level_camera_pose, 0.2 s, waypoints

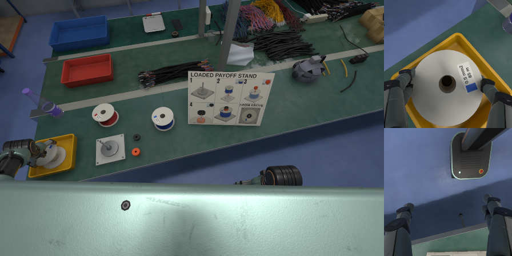R 253 699 79, 0 100 0, -100 0 2, 126, tips 0 -75 146, 12 74 147, -12 74 147. L -735 778 252, -42 88 22, 44 -1 90, 103, tips 0 62 145, 12 -60 147, -12 -56 146. Base. Camera 842, 0 89 45, 100 0 0
R563675270500600500400500502126t500500500i500500500m500500500 L316694313458588522544499590103t500500500i500500500m500500500 B500500500

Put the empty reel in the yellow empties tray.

L316695313457588521544500590110t500505500i500496501m500496501
